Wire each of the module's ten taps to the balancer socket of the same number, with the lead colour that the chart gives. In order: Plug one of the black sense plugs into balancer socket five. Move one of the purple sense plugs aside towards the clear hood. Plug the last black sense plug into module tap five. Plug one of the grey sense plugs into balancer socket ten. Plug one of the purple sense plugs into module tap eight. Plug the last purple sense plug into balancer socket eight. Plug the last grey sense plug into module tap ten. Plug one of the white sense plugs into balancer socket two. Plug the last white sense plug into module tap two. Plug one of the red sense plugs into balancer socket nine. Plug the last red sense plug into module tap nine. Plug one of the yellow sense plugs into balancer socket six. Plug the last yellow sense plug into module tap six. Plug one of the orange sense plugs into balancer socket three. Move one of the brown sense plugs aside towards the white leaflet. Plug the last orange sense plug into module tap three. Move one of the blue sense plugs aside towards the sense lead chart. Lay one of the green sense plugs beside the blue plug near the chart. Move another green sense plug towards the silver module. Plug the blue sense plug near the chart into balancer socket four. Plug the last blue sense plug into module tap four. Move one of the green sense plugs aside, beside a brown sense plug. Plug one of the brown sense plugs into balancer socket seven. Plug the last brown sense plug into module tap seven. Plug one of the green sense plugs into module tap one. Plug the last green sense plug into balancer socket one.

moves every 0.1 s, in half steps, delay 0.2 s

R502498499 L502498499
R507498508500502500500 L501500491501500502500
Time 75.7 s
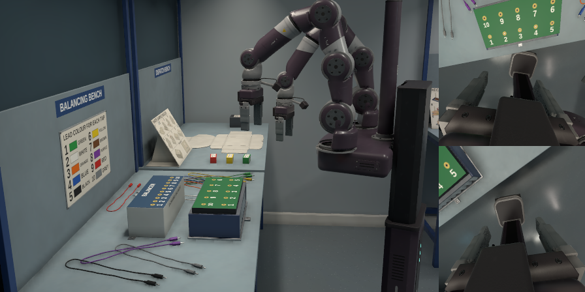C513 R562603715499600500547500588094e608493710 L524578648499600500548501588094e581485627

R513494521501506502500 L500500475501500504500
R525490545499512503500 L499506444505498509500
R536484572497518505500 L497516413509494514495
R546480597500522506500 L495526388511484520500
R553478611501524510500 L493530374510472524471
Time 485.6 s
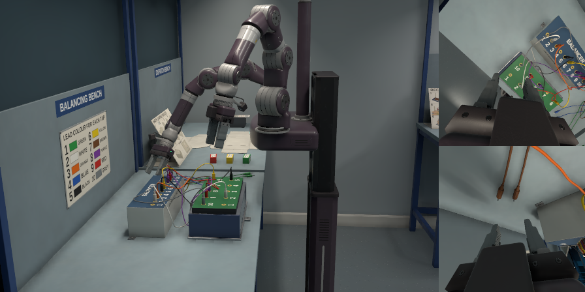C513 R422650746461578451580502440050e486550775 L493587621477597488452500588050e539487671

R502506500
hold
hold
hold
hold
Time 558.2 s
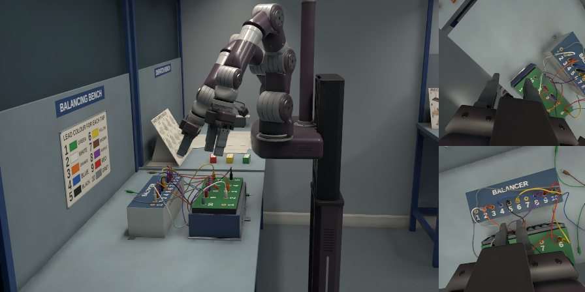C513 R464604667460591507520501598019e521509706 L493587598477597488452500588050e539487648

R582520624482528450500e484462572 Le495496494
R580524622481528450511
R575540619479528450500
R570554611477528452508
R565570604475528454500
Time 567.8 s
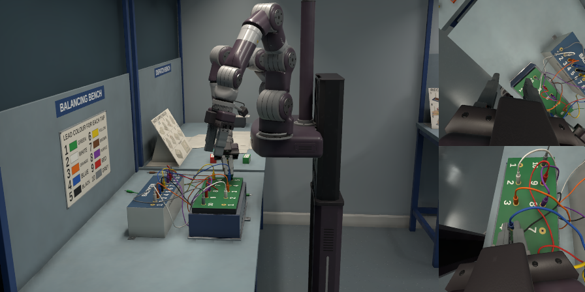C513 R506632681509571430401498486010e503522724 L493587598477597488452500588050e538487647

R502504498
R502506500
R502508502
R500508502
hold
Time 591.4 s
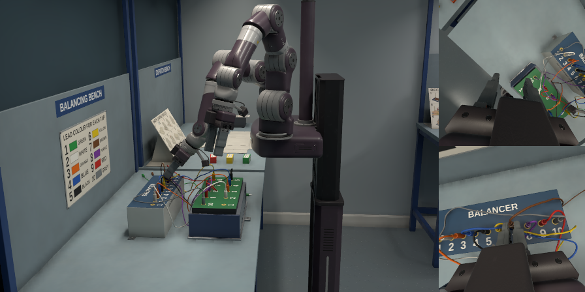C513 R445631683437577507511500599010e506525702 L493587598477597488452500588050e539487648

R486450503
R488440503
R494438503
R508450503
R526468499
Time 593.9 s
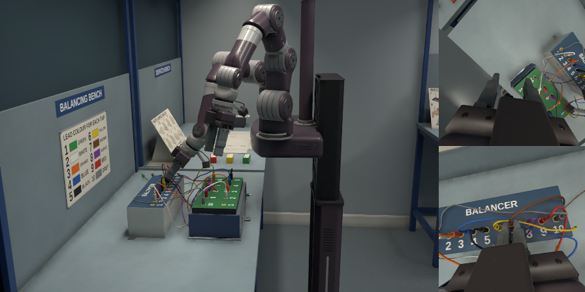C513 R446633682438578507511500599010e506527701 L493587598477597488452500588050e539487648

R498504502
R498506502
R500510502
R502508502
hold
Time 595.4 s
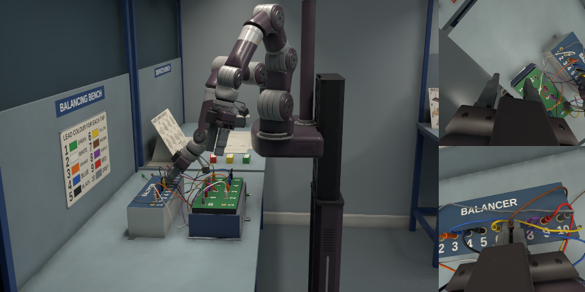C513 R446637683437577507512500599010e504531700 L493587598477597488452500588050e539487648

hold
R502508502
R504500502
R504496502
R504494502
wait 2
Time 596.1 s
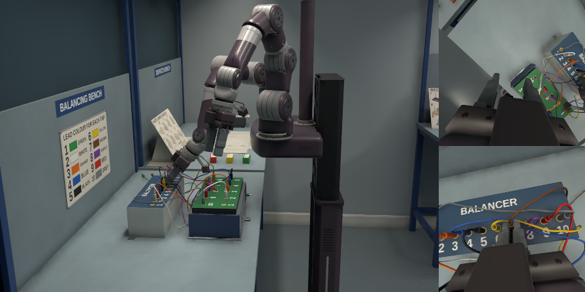C513 R446637683438578507512500599010e505530701 L492588598477597488452500588050e539487648

hold
hold
R504498500
R504504500500500500510
R504504502500500500509
hold
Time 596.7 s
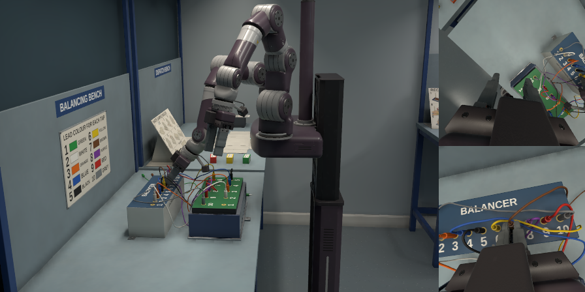C513 R446637683438579507512500599010e504530701 L493587598477597488452500588050e539487648

hold
hold
R506492503
R514478502500498500500
R530452499500496500500
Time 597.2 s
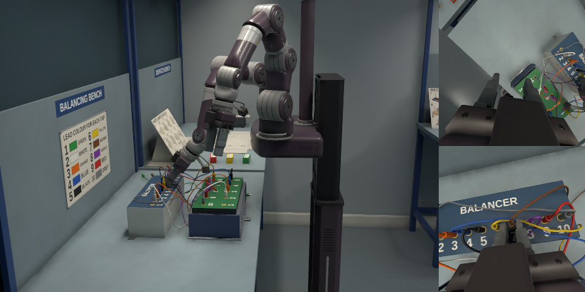C513 R446638682439579507511500599019e504531701 L493587598477597488452500588050e539487648

R544424497498492500500
R554396494496494502500
R552384498490500505500
R520392520479522508500
R483414546467546512500
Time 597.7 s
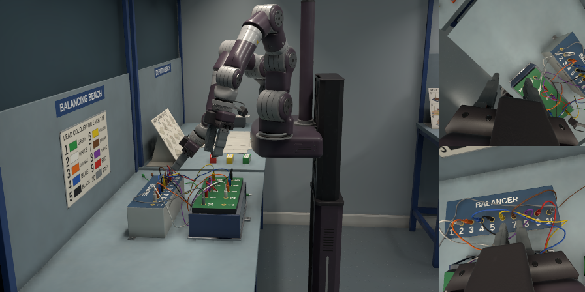C513 R455620681437578502507502600019e512516704 L493587598477597488452500588050e539487648

R450450574461566512500
R435480589461574512500
R430494596461578514500
R432494596460580518500
R438494595458580521500
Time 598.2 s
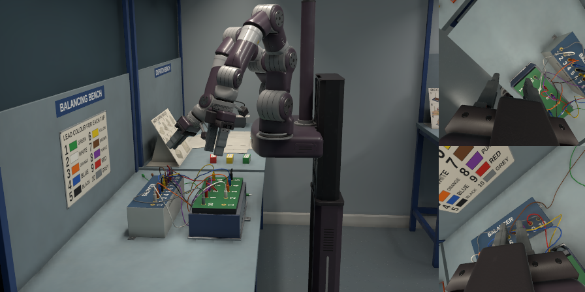C513 R447605697432573511549534580019e516504714 L493587598477597488452500588050e539487648

R442492595456578525500
R444492595457578527500
R446494594457578531507
R450498596457578533500
R454504597459578535511
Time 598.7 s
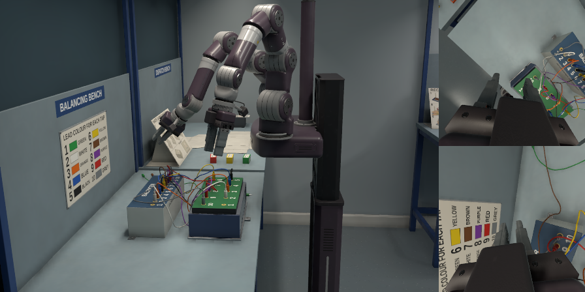C513 R431604720434568531574566514019e506508722 L493587598477597488452500588050e539487648

R460516599460576537500
R464528598462576538505
R470540596464576540500
R476550593464574542504
R484558592467572546500
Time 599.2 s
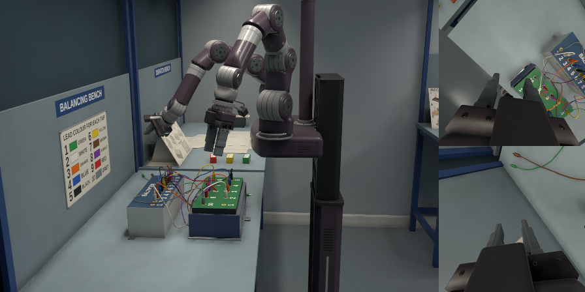C513 R420608745442564551536576446037e496517730 L493587598477597488452500588050e539487648

R488562590467570550506
R494566589469568552500
R496568589471568551503
R500570591473566551500
R500574593478564553500e464580538 Le500502500
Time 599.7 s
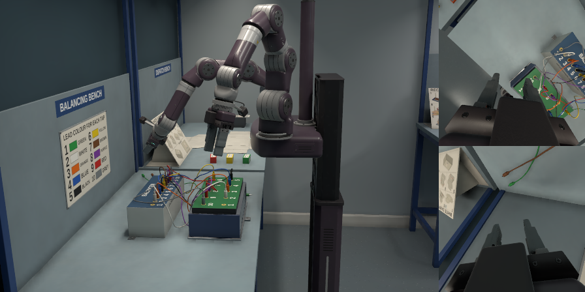C513 R415624768454559566464555425050e486534737 L493587598477597488452500588050e539487648

R502578594480564553500
R504582594483560550500
R505582586487552544500
R506580574490542535500
R503564548494526523500
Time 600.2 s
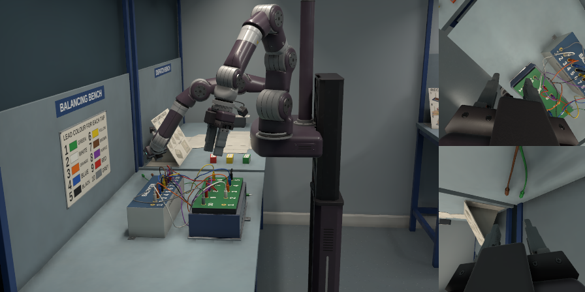C513 R415644792469556577412514454050e478557748 L492587598477597488452500588050e539488648

R500544522497510512500
R501522506501502506500
hold
hold
hold
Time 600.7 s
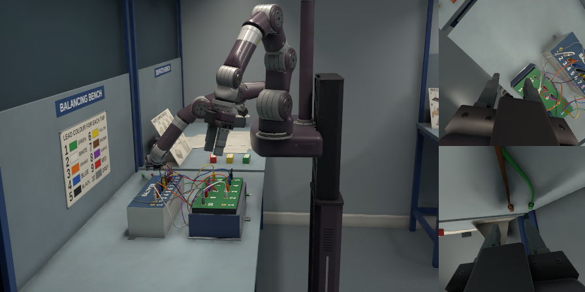C513 R415657800474555580405500469050e479576753 L493587598477597488452500588050e539488648

hold
hold
R500498502
hold
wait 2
R500506502496500498473
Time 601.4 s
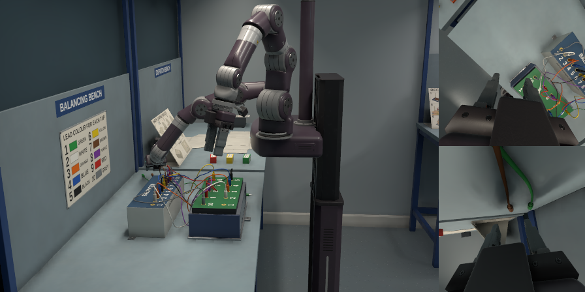C513 R415657800474554580405500469050e479577753 L493587598477597488452500588050e539488648

R496514504492500497500
R496528504485502496500
R496538504481502494500
R498536502485500496500
R500526500
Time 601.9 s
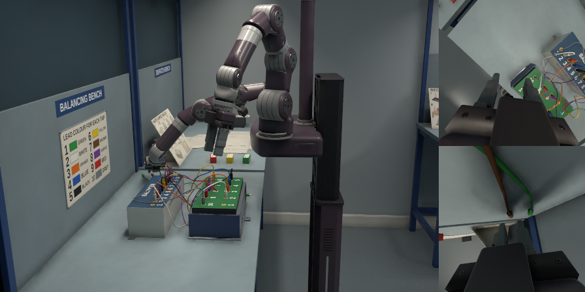C513 R414660801475559577405500469023e480580754 L493587598477597488452500588050e539488648

R502514500
R502508500
hold
hold
hold
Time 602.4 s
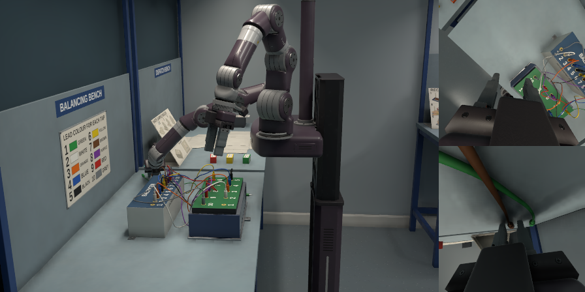C513 R413666801477564573405500470023e481587756 L493587598477597488452500588050e539487648

R502504502500500500477
hold
hold
hold
hold
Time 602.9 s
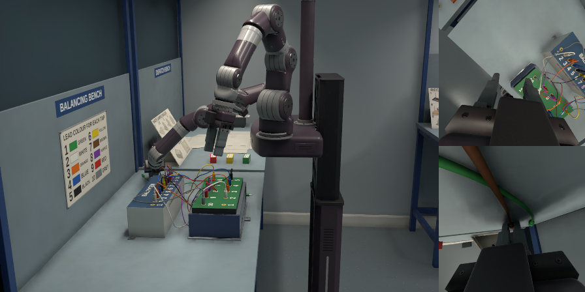C513 R413666801476564573405500470011e482587756 L493587598477597488452500588050e539488648

hold
R504496502
R506484497500498498500
R505452487508486495500
R505420471515472490500
R503398453529454485500
R500390444540440480500
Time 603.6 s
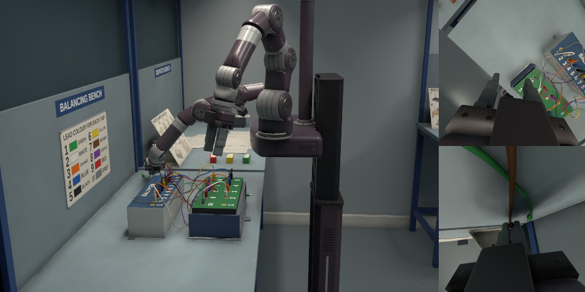C513 R413660799472562574407503463011e480580755 L492587598477597487452500588050e539488648

R493392436548432477500
R487398433552430476500
R485402431556430478500
R484406429558430480500
R486410423560430481500
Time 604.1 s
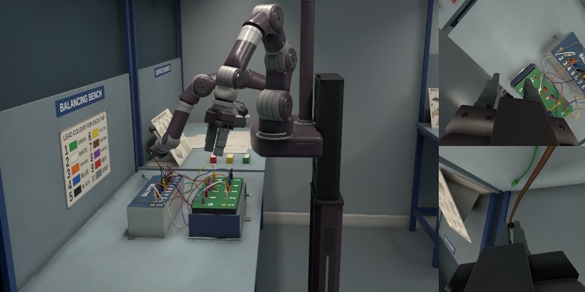C513 R412634783441542569443540428011e481552747 L493587598477597488452500588050e539488648

R489416419564432481500
R495420414567432483500
R499424412567432485500
R506430407567432487500
R514438404569434489500
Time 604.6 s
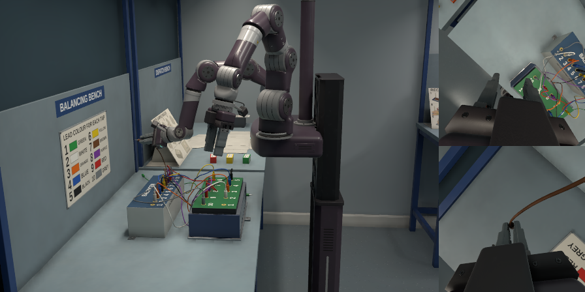C513 R409614765414524546491580441011e486537742 L493587598477597488452500588050e539488648

R524448401569434491500
R533458398570432492500
R543470397568430495500
R553484398568430497500
R564494401566430501500
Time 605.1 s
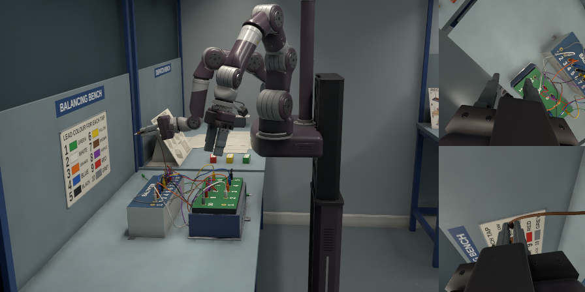C513 R413600740402519504519598502011e493524742 L493587598477597488452500588050e539488648

R570504404565428503500
R579512409563428505500
R585518414561426507500
R594522419559424510500
R597524425557424510500
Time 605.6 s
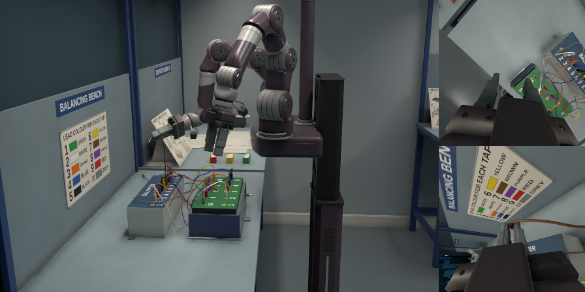C513 R432600713415531457492574567011e499516742 L493587598477597488452500588050e539488648

R601526433554422512500
R604528438550420515500
R607526444546416517500
R605526450544414517500
R606526452540412518500
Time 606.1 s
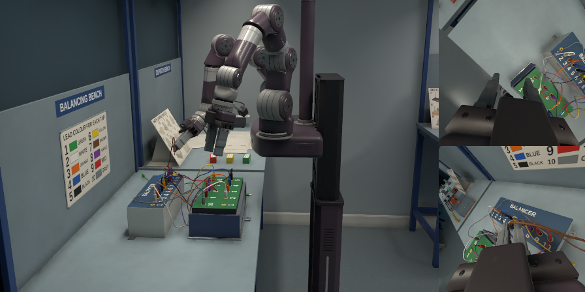C513 R457607694450552431437533570011e503511740 L493587598477597488452500588050e539488648

R604530455536412518500
R598542461530412519500
R587558470526418517500
R561566487519438512500
R534564502513462509500
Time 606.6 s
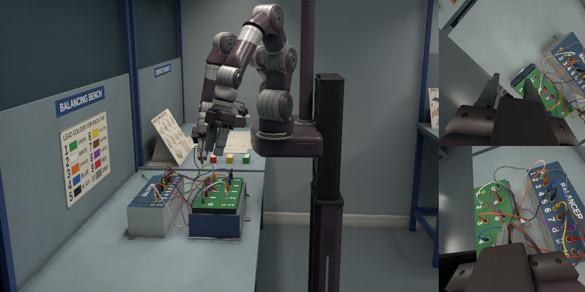C513 R482616683495571430401503511011e506509733 L493587598477597488452500588050e539488648

R515548508507482505500
R507528507
R505514506
R502506502500500500500
R502502502
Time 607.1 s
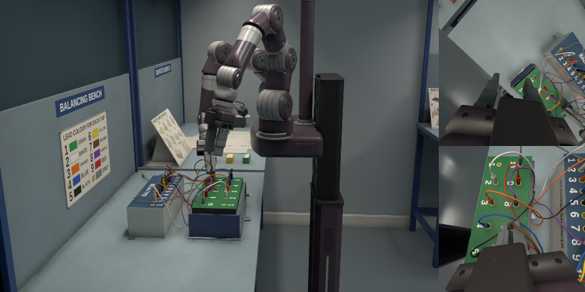C513 R489629682507576436401498486011e501518728 L493587598477597488452500588050e539488648

hold
hold
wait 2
R500498502494500501500
R500500502488500501500
R500502502480500500500
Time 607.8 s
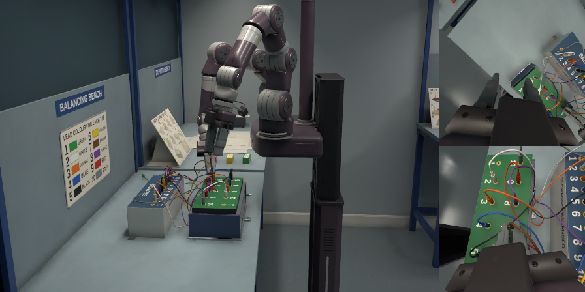C513 R489630682508577436401498486011e500519727 L493587598477597488452500588050e539488648

R498502502474500501500
R498500502476500501500
R500500502484500500500
R500498502492500501500
R502498502
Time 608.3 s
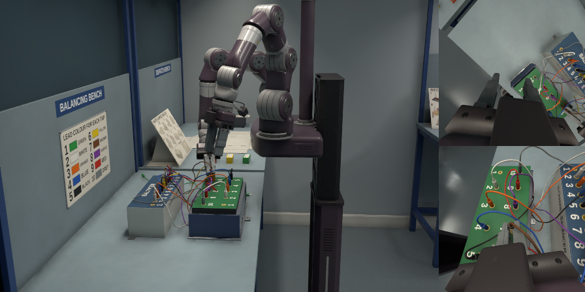C513 R488630683507565424401495486011e496525731 L493587598477597488452500588050e539488648

hold
hold
R502500502510500499500
R502500502520500500500
R502498502524500501500
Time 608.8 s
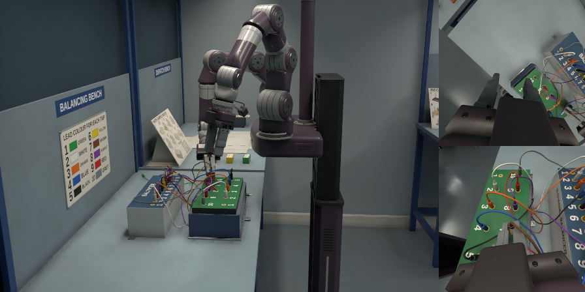C513 R488630682507562422401495486011e495526732 L493587598477597488452500588050e539488648

R502498502522500502500
R502498502514500502500
R500498502506500501500
hold
hold
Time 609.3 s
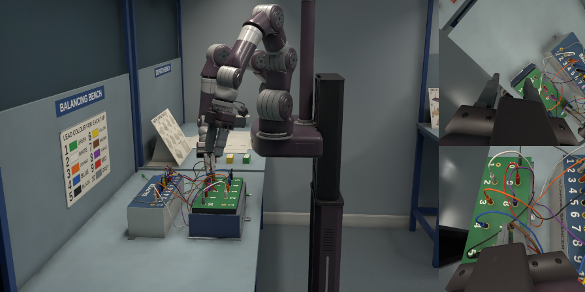C513 R488630682507575434401496486011e499520728 L493587598477597488452500588050e539488648

R503506506
R503512510
R503512508
R502506502
R502504498
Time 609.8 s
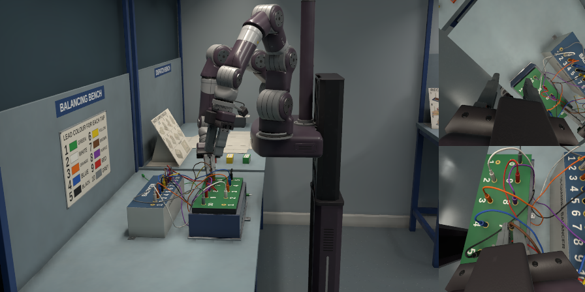C513 R488631683507575434401496486011e499521728 L493587598477597488452500588050e539488648

R502504498
R502506500
R502508502
R500508502
hold
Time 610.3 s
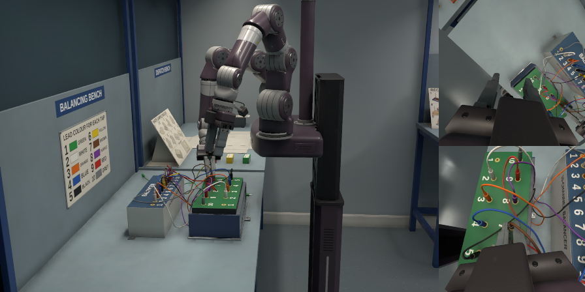C513 R488633683507575434401497486011e498523728 L493587598477597488452500588050e539488648

hold
hold
R500504502
R500508502
R500512502
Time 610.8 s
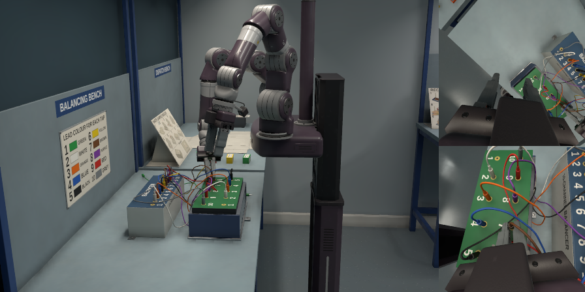C513 R488635683507575434401497486011e498524728 L493587598477597488452500588050e539488648

R500518502
R500520502
R500522502
R500518502
hold
